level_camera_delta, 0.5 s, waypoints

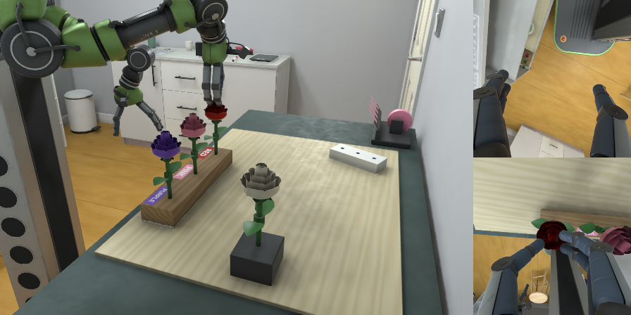R -50 259 920, 0 100 1, -18 1 -98, 23, tips 0 -21 146, 12 19 147, -12 20 146. L -325 439 1172, 15 99 0, -99 15 1, 126, tips 0 75 145, 12 -74 147, -12 -74 147. Base. Camera 1308, 0 42 91, 100 0 0

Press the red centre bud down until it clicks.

R500500500500500500485t500508500i500492500m500492500 L500500500 B500500500
